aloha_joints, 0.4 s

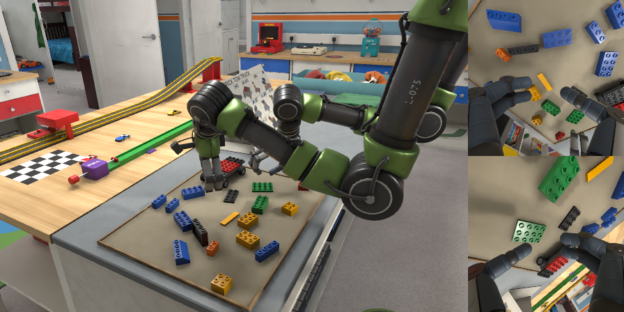R joints -41 13 92 -21 -110 -28, 499 88 68, 41 30 -86, 27 86 43, 39, tips 0 -29 129, 12 28 131, -12 28 131. L joints 17 3 114 29 -89 137, 502 300 119, -1 1 -100, 85 -53 -2, 40, tips 0 29 129, 12 -28 131, -12 -28 131. Torso joints 616. Base. Camera -46 802 533, 62 -67 -41, -74 -67 -3
[0.302, 0.052, 1.982, 0.498, -1.548, 2.390, 0.31, 0.000, 0.029, 0.129, 0.012, -0.028, 0.131, -0.012, -0.028, 0.131, -0.717, 0.219, 1.614, -0.360, -1.926, -0.491, 0.31, 0.000, -0.029, 0.129, 0.012, 0.028, 0.131, -0.012, 0.028, 0.131, 0.616, 0.000, 0.000, 0.000]

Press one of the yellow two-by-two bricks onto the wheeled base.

[0.302, 0.051, 1.982, 0.498, -1.547, 2.390, 0.32, 0.000, 0.029, 0.130, 0.012, -0.028, 0.131, -0.012, -0.028, 0.131, -0.858, 0.236, 1.577, -0.686, -1.836, -1.267, 0.32, 0.000, -0.029, 0.129, 0.012, 0.028, 0.131, -0.012, 0.028, 0.131, 0.616, 0.000, 0.000, 0.000]
